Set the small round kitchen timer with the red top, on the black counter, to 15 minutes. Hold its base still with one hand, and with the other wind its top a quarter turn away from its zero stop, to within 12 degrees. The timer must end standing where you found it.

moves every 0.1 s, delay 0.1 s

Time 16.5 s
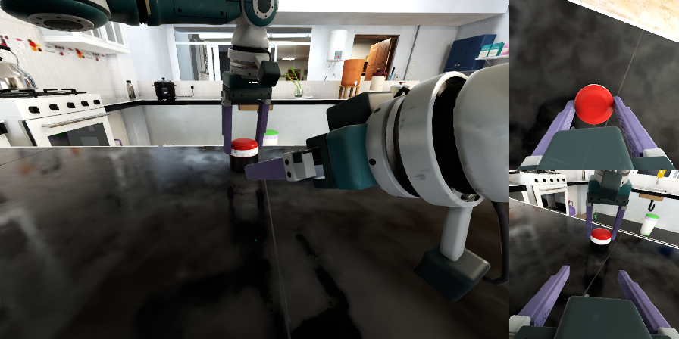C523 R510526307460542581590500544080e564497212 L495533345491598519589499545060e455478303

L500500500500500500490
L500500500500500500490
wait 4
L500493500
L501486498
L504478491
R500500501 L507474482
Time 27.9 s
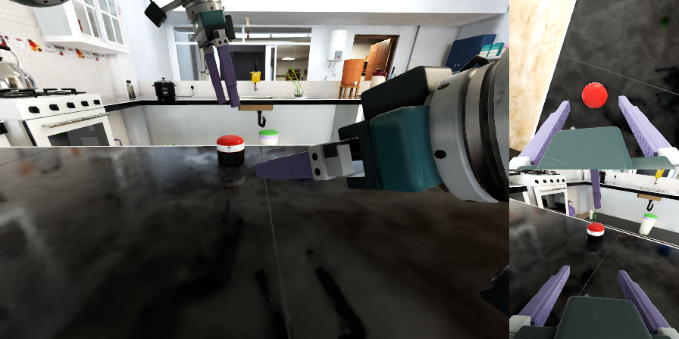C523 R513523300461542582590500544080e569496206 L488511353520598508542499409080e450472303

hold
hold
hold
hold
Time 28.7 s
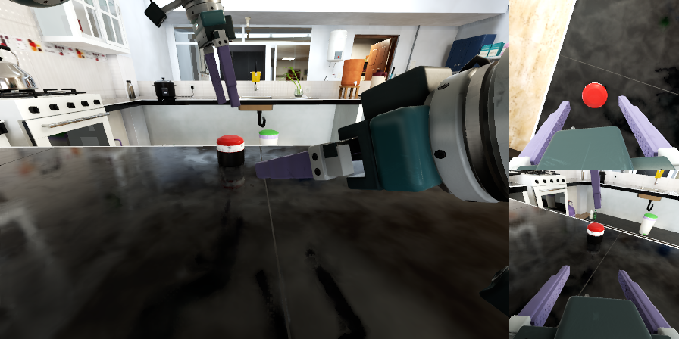C523 R513523300461542582590500544080e569496206 L488511353520598508542499409080e450472303

hold
hold
hold
hold
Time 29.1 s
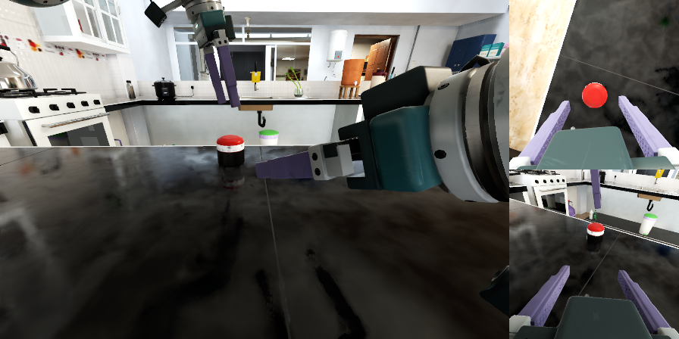C523 R513523300461542582590500544080e569496206 L488511353520598508542499409080e450472303

done
